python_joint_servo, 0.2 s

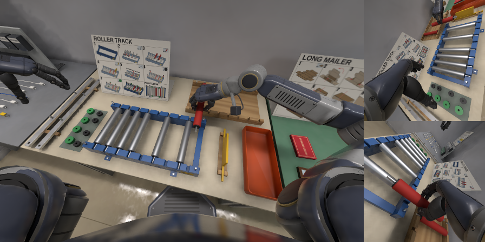R joints 52 84 -88 104 99 -51 -34, 466 -80 124, 17 7 -98, 20 97 11, 25, tips 15 27 124, 24 67 125, 6 67 125, -10 43 56, -22 42 51. L joints 80 86 -52 72 108 -106 -54, 414 449 264, 0 0 -100, -58 82 0, 96, tips 15 12 123, 21 -106 124, 4 -106 125, -13 -107 122, -28 -104 102. Torso joints 511. Base. Head 0 56. Camera 104 1 560, 56 0 -83, 0 -100 0
right.servo_j([0.904, 1.469, -1.540, 1.811, 1.728, -0.891, -0.591])
right.gripper.move(0.025)
right.move_thumb(0.015, 0.027, 0.124)
right.move_index(0.024, 0.067, 0.125)
right.move_middle(0.006, 0.067, 0.125)
right.move_ring(-0.010, 0.043, 0.056)
right.move_little(-0.022, 0.042, 0.051)
left.servo_j([1.398, 1.503, -0.913, 1.264, 1.889, -1.843, -0.934])
left.gripper.move(0.096)
left.move_thumb(0.015, 0.012, 0.123)
left.move_index(0.021, -0.106, 0.124)
left.move_middle(0.004, -0.106, 0.125)
left.move_ring(-0.013, -0.107, 0.122)
left.move_little(-0.028, -0.104, 0.102)
torso.move(0.511)
base.move(0.000, 0.000, 0.000)
head.move(0.001, 0.978)

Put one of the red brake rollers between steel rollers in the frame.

right.servo_j([0.791, 1.509, -1.578, 1.874, 1.606, -0.814, -0.366])
right.gripper.move(0.010)
right.move_thumb(0.020, 0.067, 0.105)
right.move_index(0.021, 0.046, 0.118)
right.move_middle(0.005, 0.048, 0.116)
right.move_little(-0.022, 0.042, 0.050)
left.servo_j([1.399, 1.500, -0.914, 1.266, 1.888, -1.842, -0.935])
head.move(0.002, 0.978)
